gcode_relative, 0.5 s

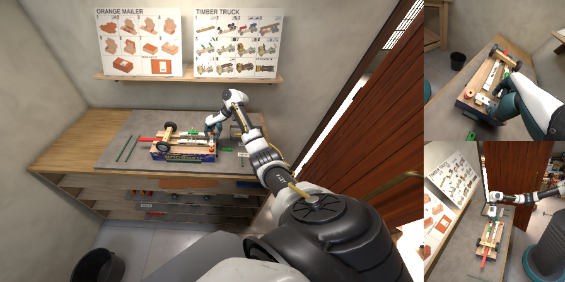R 534 -350 142, -7 12 -99, 57 82 6, 16, tips 15 25 125, 15 69 126, 6 44 75, -10 40 66, -21 39 60. Base. Head -33 46. Camera 61 -49 689, 59 -37 -72, -54 -84 0

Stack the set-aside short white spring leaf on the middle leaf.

G91 G1 X2.4 Y3.0 Z-24.1
